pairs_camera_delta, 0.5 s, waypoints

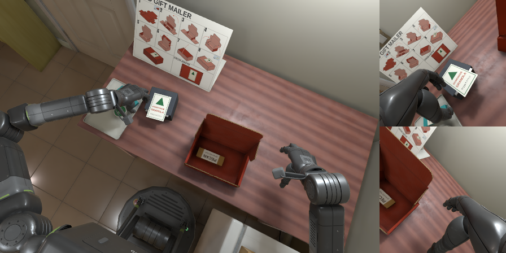R 305 132 740, -7 44 90, 22 -87 44, 96, tips 15 -12 123, 21 105 124, 4 106 126, -13 107 121, -28 104 102. L -203 -86 914, -1 29 96, -67 71 -23, 50, tips 16 -15 125, 24 -80 126, 6 -79 125, -10 -40 66, -21 -39 60. Base. Camera 1870, 1 -29 -96

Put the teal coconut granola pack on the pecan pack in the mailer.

R: position x=+0 y=+0 z=+0 rotation rx=+0.0 ry=+0.1 rz=+0.0 thumb thumb_x=+0 thumb_y=+0 thumb_z=+0 index index_x=+0 index_y=+0 index_z=+0 middle middle_x=+0 middle_y=+0 middle_z=+0 ring ring_x=+0 ring_y=+0 ring_z=+0 little little_x=+0 little_y=+0 little_z=+0 | L: position x=-73 y=-67 z=+62 rotation rx=+0.4 ry=+1.2 rz=+3.9 grip=-1 thumb thumb_x=+0 thumb_y=+0 thumb_z=+0 index index_x=+0 index_y=+0 index_z=+0 middle middle_x=+0 middle_y=+0 middle_z=+0 ring ring_x=+0 ring_y=+1 ring_z=+0 little little_x=+0 little_y=+0 little_z=+0 | base forward=+0 left=+0 turn_left=+0.0
